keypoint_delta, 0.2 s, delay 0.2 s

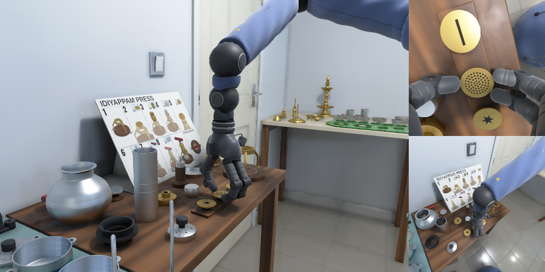R 51 336 794, 0 100 -1, 60 -1 -80, 43, tips 0 -35 158, 15 31 160, -15 31 160. Base. Camera 355, 0 21 98, 100 -1 0

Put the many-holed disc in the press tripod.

R500500500512499483488499516t500505500i500495500m500494499 B500500500
